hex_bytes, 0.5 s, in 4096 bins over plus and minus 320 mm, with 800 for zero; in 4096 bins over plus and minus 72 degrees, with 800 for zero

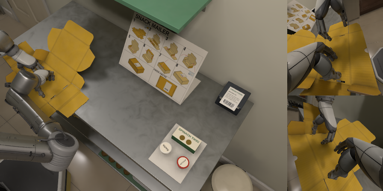R -491 953 644, -6 100 1, 8 -1 100, 80, tips 11 4 134, 25 100 136, 7 100 135, -11 101 131. L -594 987 741, -15 99 -4, -97 -14 19, 49, tips 13 -17 134, 25 -83 135, 6 -83 135, -11 -84 131. Base. Camera 1872, 0 85 53, 100 0 0

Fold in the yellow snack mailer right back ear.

5977AA7886348055776097FE81D8008007D77FF7FF7E28008007D98008007E586B7E58087F38768027FA8028008008007FF7F7806800800800800800800
